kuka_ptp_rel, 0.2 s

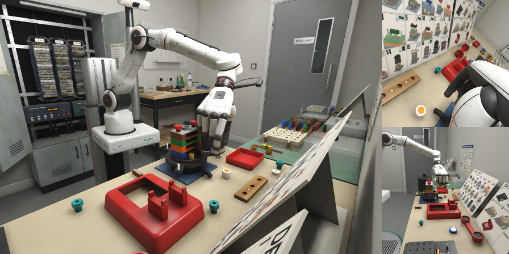R joints -21 31 81 -64 83 75, 708 111 113, 0 -1 -100, 45 -89 0, 49, tips 22 17 177, 21 114 177, 8 61 105, -14 57 94, -30 55 84. Torso joints 465. Base. Camera 1123 -361 361, -74 61 -29, 63 77 1

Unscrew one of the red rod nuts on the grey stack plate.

PTP_REL {A1 -0.32, A2 -0.15, A3 -1.10, A4 -1.16, A5 3.45, A6 -0.26}
GRIP(35.5)
SET_thumb({thumb_x 0.0, thumb_y 6.7, thumb_z -11.8})
SET_index({index_x 1.5, index_y -7.7, index_z -13.7})
